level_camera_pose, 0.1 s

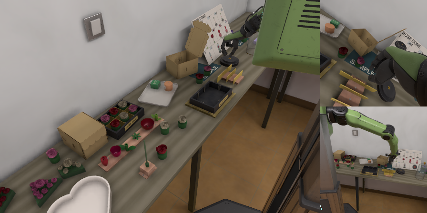R 336 584 1135, -4 100 3, -78 -5 62, 12, tips 15 33 124, 24 61 125, 6 61 125, -10 40 66. Base. Camera 723, -2 63 77, 100 4 0
R584646534496600503422495562012t500500500i500500500m500500500r500500500 B500500500

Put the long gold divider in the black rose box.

R584653534496600503422495562013i500499501
